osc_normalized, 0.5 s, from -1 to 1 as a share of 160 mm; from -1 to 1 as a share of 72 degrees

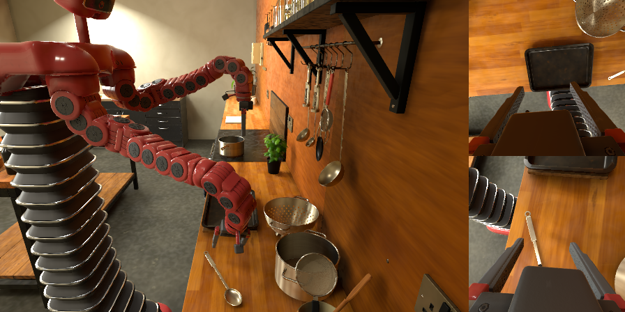R 592 -275 102, -19 45 -87, 98 10 -16, 80. L 655 169 387, 0 0 -100, 0 -100 0, 80. Camera 624 -1074 717, -1 94 -34, 100 1 -1

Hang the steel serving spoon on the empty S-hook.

[-0.134, -0.047, -0.078, 0.034, -0.084, 0.181, -1.00, 0.001, 0.002, 0.000, 0.000, 0.000, 0.000, -1.00]
